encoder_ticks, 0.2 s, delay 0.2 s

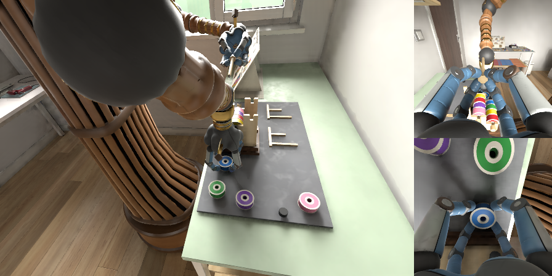R joints 48 68 -141 111 43 -57 -44, 413 -195 31, 0 0 -100, -67 75 0, 56, tips 0 -36 180, 36 0 180, 0 40 180, -39 0 179. L joints -86 -42 57 110 126 -58 40, 440 34 338, -4 -100 -2, -71 2 71, 16, tips 0 17 178, 18 0 179, 0 -18 178, -18 0 179. Torso joints 543. Base. Camera 470 -690 602, -17 73 -66, 99 13 -11
2600,2822,441,3311,2541,1398,1546,56,0,-36,180,36,0,180,0,40,180,-39,0,179,1065,1571,2700,3303,3480,1383,2504,16,0,17,178,18,0,179,0,-18,178,-18,0,179,543,0,0,2048

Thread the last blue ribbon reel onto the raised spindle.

2603,2833,446,3331,2546,1389,1550,38,0,-20,173,17,0,171,0,19,171,-21,0,171,1066,1571,2700,3303,3480,1383,2504,1,0,2,169,-6,1,165,0,5,164,5,1,165,543,0,0,2048
